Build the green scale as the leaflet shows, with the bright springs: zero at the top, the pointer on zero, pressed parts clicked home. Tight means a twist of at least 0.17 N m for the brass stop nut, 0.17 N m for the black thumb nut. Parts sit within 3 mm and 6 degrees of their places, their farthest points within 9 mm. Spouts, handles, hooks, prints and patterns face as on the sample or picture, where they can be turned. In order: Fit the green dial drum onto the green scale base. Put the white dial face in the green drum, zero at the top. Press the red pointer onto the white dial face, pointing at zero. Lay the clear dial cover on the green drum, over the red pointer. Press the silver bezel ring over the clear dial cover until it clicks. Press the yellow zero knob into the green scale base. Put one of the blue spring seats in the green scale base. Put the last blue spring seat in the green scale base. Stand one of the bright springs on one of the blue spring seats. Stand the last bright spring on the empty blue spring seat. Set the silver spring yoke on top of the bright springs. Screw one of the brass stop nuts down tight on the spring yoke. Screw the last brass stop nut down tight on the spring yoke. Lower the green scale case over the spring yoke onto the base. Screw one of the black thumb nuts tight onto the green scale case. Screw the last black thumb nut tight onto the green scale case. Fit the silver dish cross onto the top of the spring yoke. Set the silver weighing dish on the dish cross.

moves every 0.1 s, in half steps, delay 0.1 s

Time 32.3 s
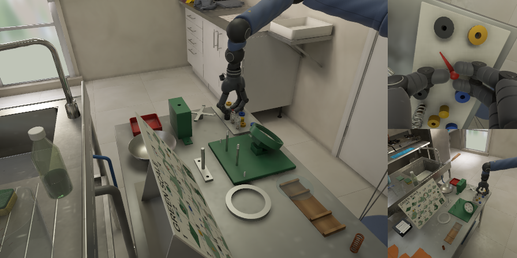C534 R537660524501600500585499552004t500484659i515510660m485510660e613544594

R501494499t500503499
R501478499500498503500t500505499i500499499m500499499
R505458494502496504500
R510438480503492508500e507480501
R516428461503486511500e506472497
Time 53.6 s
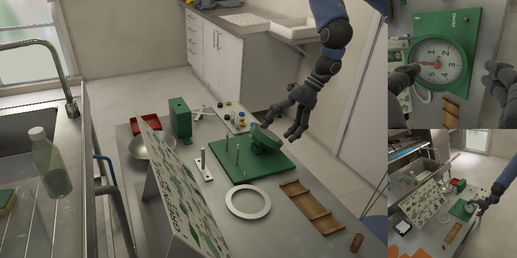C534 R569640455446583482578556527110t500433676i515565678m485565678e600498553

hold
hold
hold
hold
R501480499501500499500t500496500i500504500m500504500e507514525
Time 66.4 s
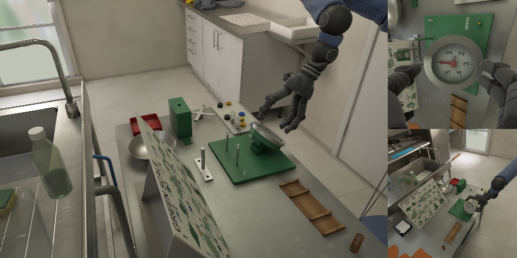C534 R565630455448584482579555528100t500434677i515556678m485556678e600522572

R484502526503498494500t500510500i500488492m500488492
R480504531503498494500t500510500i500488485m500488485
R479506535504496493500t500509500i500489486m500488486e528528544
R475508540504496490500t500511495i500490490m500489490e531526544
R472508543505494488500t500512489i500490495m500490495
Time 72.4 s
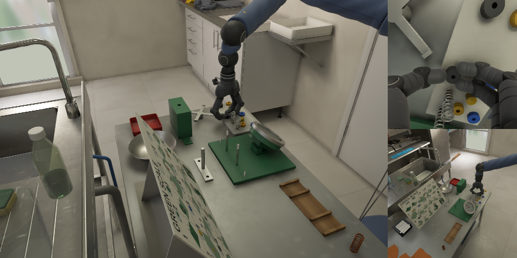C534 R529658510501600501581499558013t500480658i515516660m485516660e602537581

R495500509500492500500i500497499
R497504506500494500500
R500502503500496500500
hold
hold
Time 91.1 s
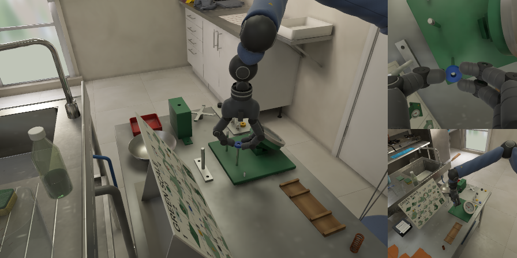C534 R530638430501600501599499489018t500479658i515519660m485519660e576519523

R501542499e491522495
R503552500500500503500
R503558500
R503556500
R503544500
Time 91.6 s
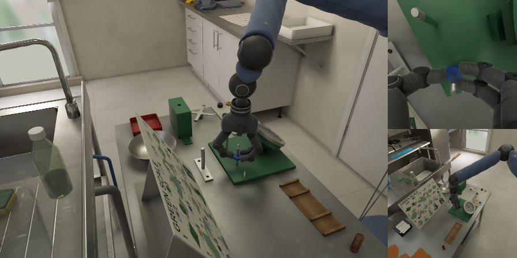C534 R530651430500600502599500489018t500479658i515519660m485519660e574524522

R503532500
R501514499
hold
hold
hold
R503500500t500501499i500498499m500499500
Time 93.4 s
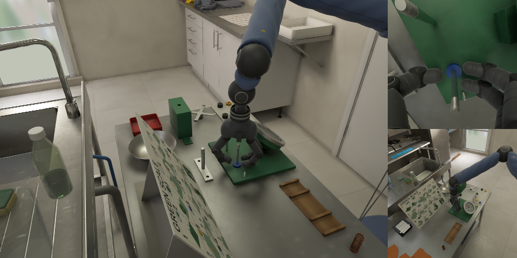C534 R530654430500600501600500491030t500473658i515526660m485526660e573526522

R509408517500480500500e524450519
R514408529501476499500e530446530
R522416547501472499500
R529434564501470499500
R533460580500468500500
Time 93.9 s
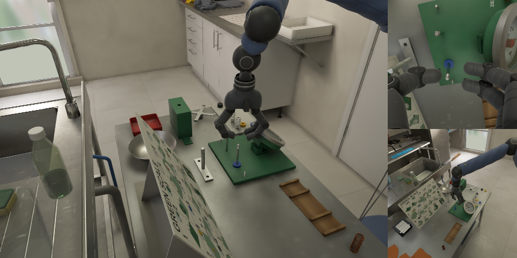C534 R534629439500600501599500514032t500472658i515527660m485527660e583511535

R536488586500468500500
R537510590501468499500e534510582
R537524587501468499500e534516579
R537532584501468499500e532526578
R537536584501468499500e532534578
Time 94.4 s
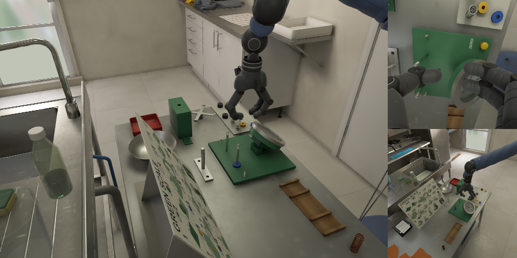C534 R543630463499600500590500544032t500472658i515527660m485527660e594514558

R537538587501470499500e535536577
R536538583501472499500e536536573
R535538577501474499500e536538567
R531538573500476500500e537542566
R524544557500480500500e527542551
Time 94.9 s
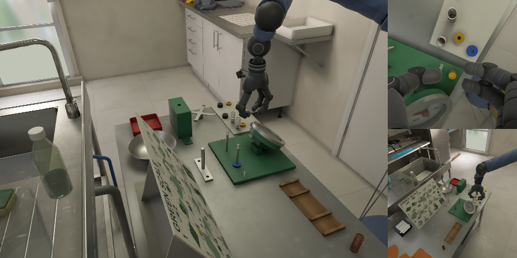C534 R552640485500600500576500565032t500472658i515527660m485527660e602521575

R521554540501484499500e513536530
R511550521503488500500e499530513
R505538507501494501500e495534509
R503520500e496526507
R503504500500500500500
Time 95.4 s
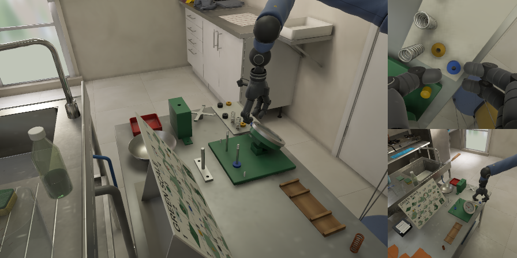C534 R555653494501600501566499575032t500472658i515527660m485527660e606530583

hold
hold
R503510497
R504524498
R504528498
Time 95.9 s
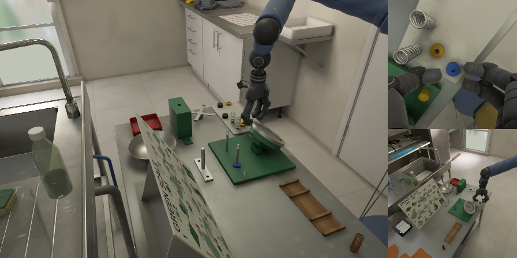C534 R556656494501600500566499575032t500472658i515527660m485527660e605533583

R503522500e494526503
R503510500e499524507
hold
hold
Rt500500501
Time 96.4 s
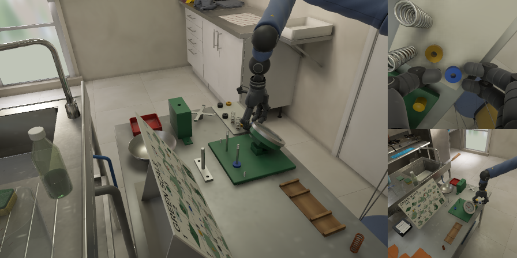C534 R556660494501600501566499575032t500472658i515526660m485526660e604536583

Rt500505501i500496501m500496501
Rt500506501
Rt500505500i500495500m500495500
Rt500503500i500495500m500495500
Rt500502500i500495500m500495500
Rt500502500i500495500m500495500
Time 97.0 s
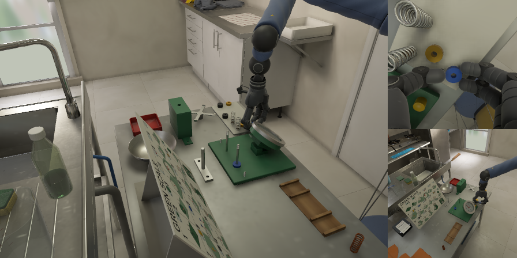C534 R556660494501600500566499575020t500478658i515521660m485521660e604536583

Rt500503500i500495500m500495500
Rt500498500i500495500m500501500
Rt500499500i500501500m500499500
Rt500501499i500499499m500498499
R501496499t500503499
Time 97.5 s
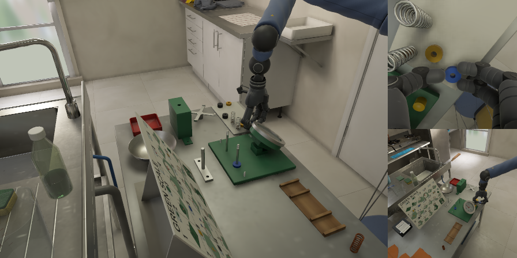C534 R556660494501600500566499575017t500478658i515517660m485518660e604536583

R503482497t500504499i500498499m500497499
R501466496
R495448485500502500500
R486438471500504500500
R475444456e478466464
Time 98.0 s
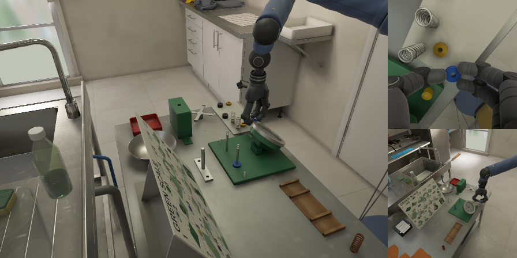C534 R554650491501600500567500574015t500479658i515517660m485518660e604532582

R467456444500502500500e467464446
R460460434500504500500
R455460427500504500500
R453458423500504500500
R455458422499504501500e462468423
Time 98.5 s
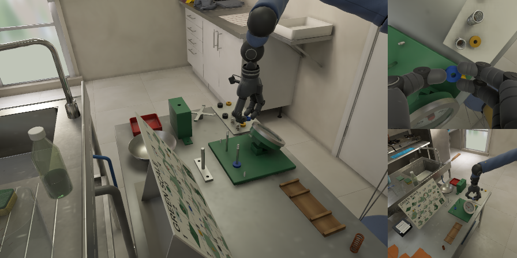C534 R542640473501600500570499572015t500479658i515517660m485518660e593522563

R456458423499504501500e465472425
R455458424499504501500e466478424
R455462427
R460466434500502503500
R469478445
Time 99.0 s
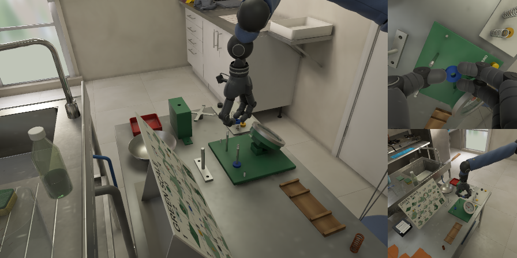C534 R529630453501600500572499570015t500479658i515517660m485518660e585515543

R478492459500502500500
R489510477
R495522490499502501500
R501518496
hold
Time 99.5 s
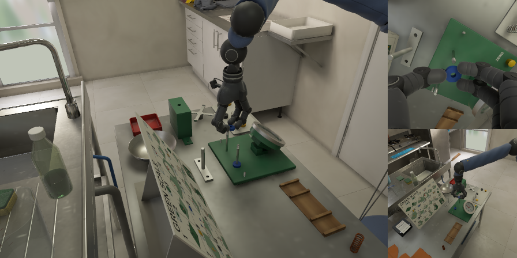C534 R526633447501600500573499568015t500479658i515517660m485518660e582516537

hold
hold
R499498504503500497500
R495502506507500493500
R492504509509500490500
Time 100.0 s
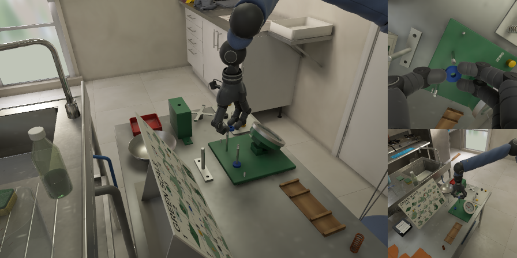C534 R525633448503600502573496569015t500479658i515517660m485518660e581516534

R492504509511500488500
R495506506508502491500
R497510503505502494500
R500510503503500497500
R501508499
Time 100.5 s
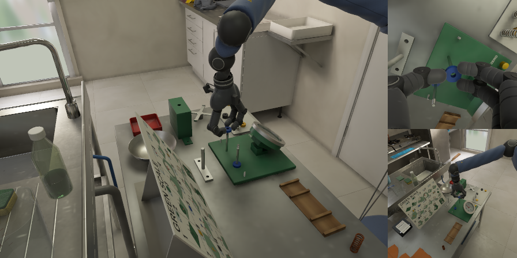C534 R523636450511599508573486567015t500479658i515517660m485518660e578517527

R504504498
hold
hold
R501496499
R501498499
R501510499e497506494
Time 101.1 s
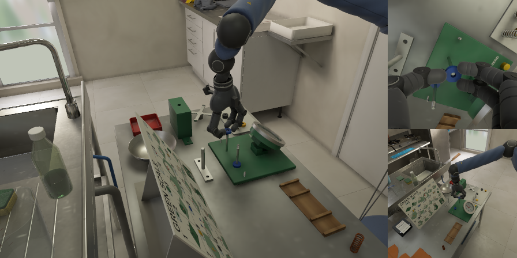C534 R523637450511599508572487568015t500479658i515517660m485518660e578518527

R503524500
R503540500
R501552499
R501558499
R503556500
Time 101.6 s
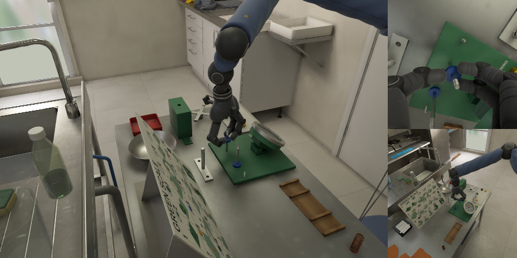C534 R523648450511599508572486568015t500479658i515517660m485518660e576522526

R504544498
R503530497
R501514499
R503502500
Re498498496
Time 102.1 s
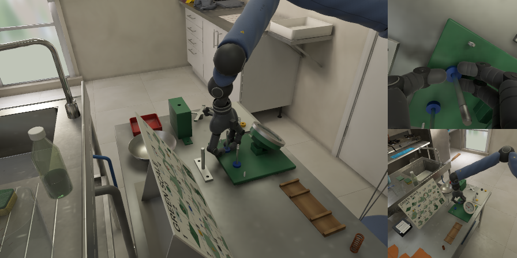C534 R523657450511599508572486568015t500479658i515517660m485518660e573529526

hold
hold
R503500500t500501500
R501500499i500499500m500499500
R501500499t500499500i500501500m500501500
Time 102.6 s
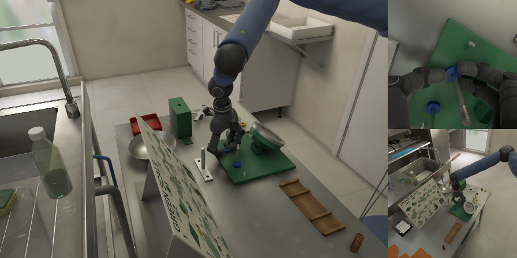C534 R523658450511599508572487568015t500479658i515517660m485518660e573528525

Rt500498500i500502500m500503500
R503498500t500496500i500504500m500504500
hold
Rt500497500m500502500
Rt500497501
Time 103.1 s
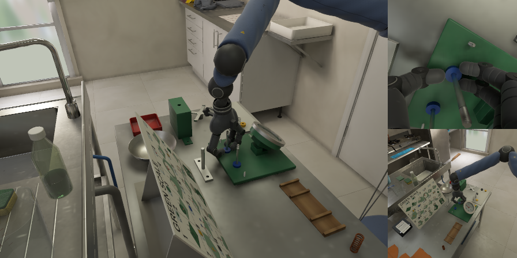C534 R523658450511599508572487568022t500476658i515521660m485522660e573528525

R503494500
R503478500
R503460500i500501500m500501500
R504436501499500501500t500501500
R506420508497500503500
R507408519499500504500i500501500e526458531
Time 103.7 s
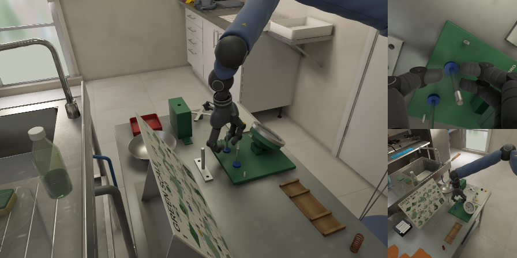C534 R524650450510599507572487568025t500474659i515521660m485523660e575524527

R510410533499500504500t500501500e532456539
R514424553497498503500
R518448573497498503500
R520476588497500503500
R523502594497500503500
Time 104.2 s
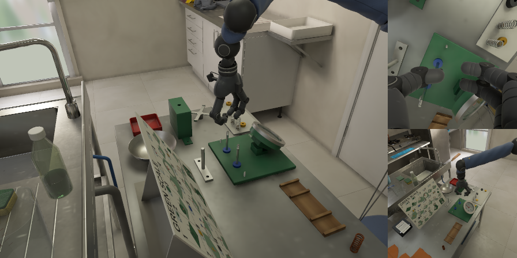C534 R526630462506600505572493569024t500476658i515522660m485523661e585514543

R522520592497500503500e540524590
R522526589499500504500
R521526584499500504500
R520528580497500503500
R518530564
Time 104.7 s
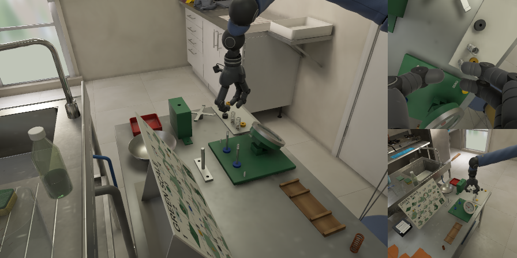C534 R532635490502600501572498569024t500476658i515522660m485523660e599523572

R512530546500500503500
R507532525e508518518
R505530510
R504516501
R503504500
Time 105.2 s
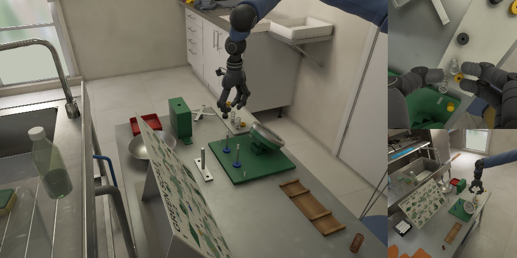C534 R534644499501600501572499569024t500476658i515522660m485523661e602527578

hold
hold
R503508497
R504524496
R504538498
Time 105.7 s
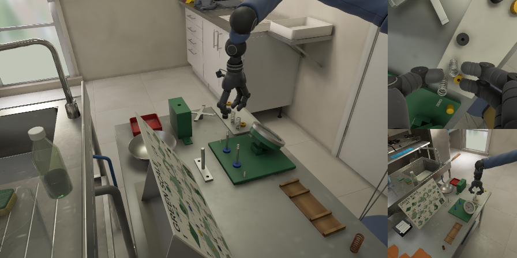C534 R534646499501600501573499569024t500476658i515522660m485523661e601529577

R503544500499500501500
R503536500
R501522499
R503508497
hold
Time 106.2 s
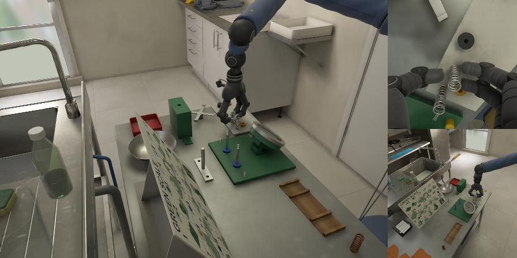C534 R534656499500600500573499569024t500476658i515522660m485523661e600533578

hold
hold
Rt500504500i500496500m500495500
Rt500505500i500495500
Ri500495500m500494500
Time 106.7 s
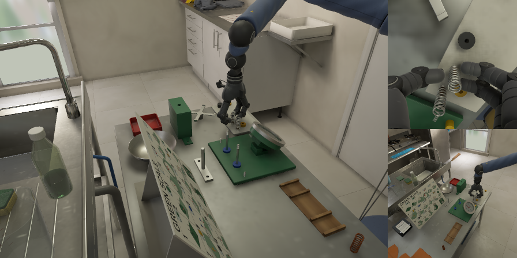C534 R534656499500600500573500569018t500479658i515520660m485520661e600533578

Rt500503500i500495500m500494500
Rt500503500i500495500m500494500
Rt500503500i500495500m500494500
Rt500503500i500495500m500494500
Rt500498500i500495500m500500499
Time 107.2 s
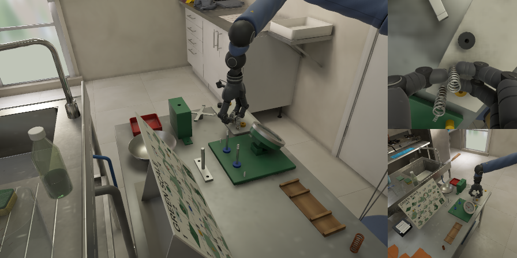C534 R534656499500600500573500569008t500482659i515513661m485513661e600533578

Rt500500499i500499499m500498498
Rt500503498i500499498m500497497
Ri500499498m500496498
hold
R503494500t500503499
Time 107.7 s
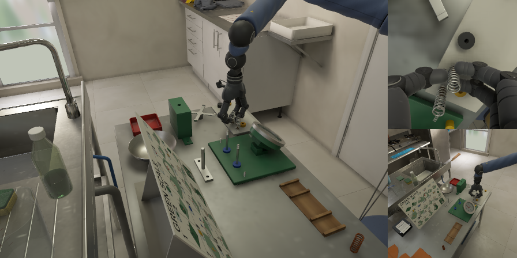C534 R534656499500600500573500569007t500482658i515512660m485513660e600533578

R503478500i500498499e503492500
R503460497e506482500
R501440487e502474491
R497432476
R493440456
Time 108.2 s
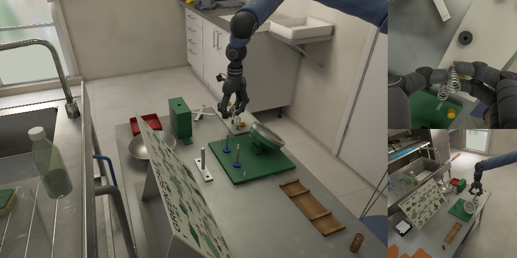C534 R534645497500600500573500569007t500483658i515512660m485513660e601527576

R488454438
R484464419
R482466406e458472424
R482466400e459470420
R482466400e460476419
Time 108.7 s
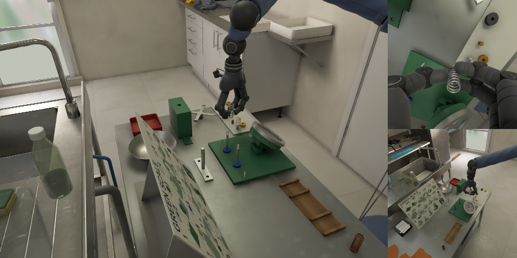C534 R529635475500600501573499569007t500483658i515512660m485513660e592519559

R482466400e463480418
R482468406e468484422
R484472419e474488433
R490480440
R497496465
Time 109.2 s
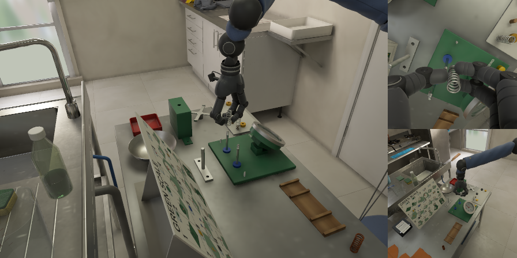C534 R524628452500600501573499569007t500483658i515512660m485513660e584513539

R499508483
hold
R501500499
hold
R504496498
R504498498
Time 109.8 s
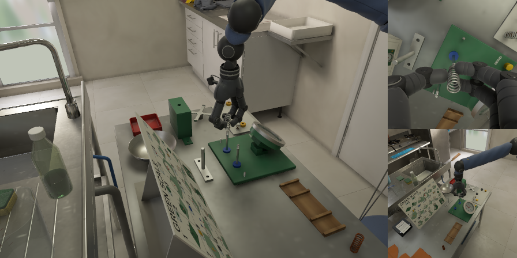C534 R523630449500600500573500569007t500483658i515512660m485513660e583514537

R503508500499500504500
R503520500
R503534500499500504500
R503544500
R503558500
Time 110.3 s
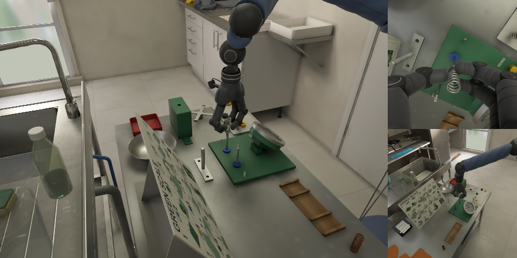C534 R523636450497600500572502569007t500483658i515512660m485513660e581519539

R501566499e482534490
R501560499
R504542498t500504498
R504522501m500497499
hold
